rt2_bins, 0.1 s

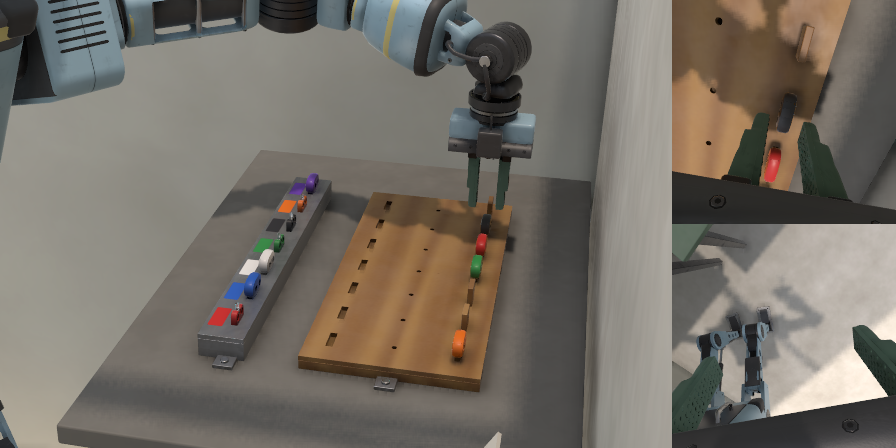R 331 -320 332, 0 0 -100, 0 -100 0, 110. L 469 674 75, 0 0 -100, 83 55 0, 26. Base. Camera 1327 -462 720, -64 63 -44, 70 72 1

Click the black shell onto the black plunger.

0 128 128 128 128 128 128 0 128 128 126 128 128 128 194 128 128 128
